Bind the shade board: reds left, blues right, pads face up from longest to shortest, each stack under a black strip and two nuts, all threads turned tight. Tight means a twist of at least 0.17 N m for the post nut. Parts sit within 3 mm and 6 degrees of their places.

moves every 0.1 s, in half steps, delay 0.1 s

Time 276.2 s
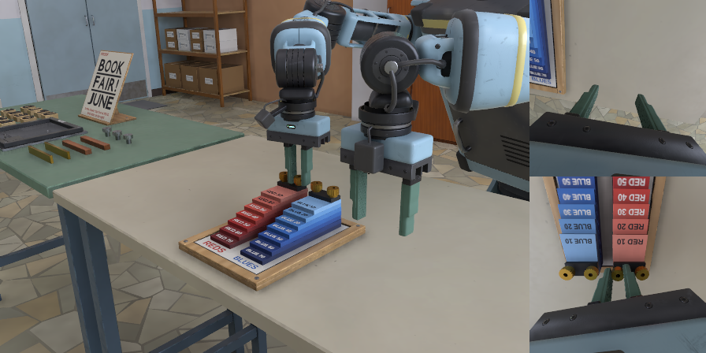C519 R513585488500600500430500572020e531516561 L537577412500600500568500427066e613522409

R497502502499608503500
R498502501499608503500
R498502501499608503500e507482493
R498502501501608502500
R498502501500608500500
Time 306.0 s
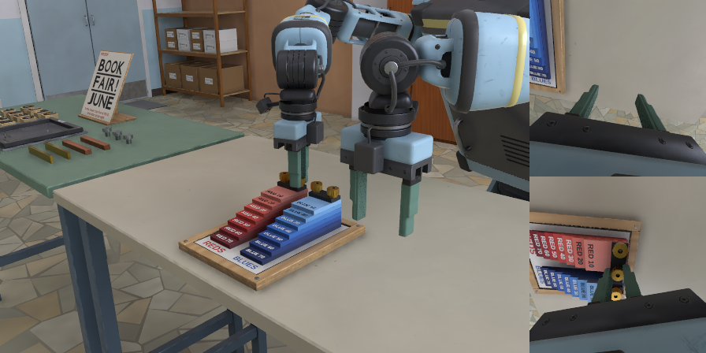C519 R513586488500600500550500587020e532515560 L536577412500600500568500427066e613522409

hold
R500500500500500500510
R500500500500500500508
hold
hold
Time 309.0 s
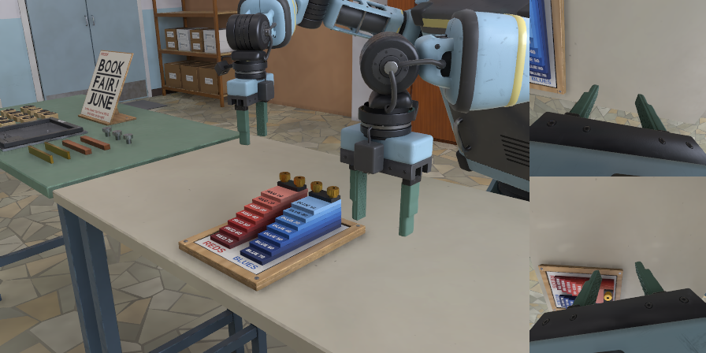C519 R491571518500600500549500587061e526507586 L536577412500600500568500427066e613522409

done
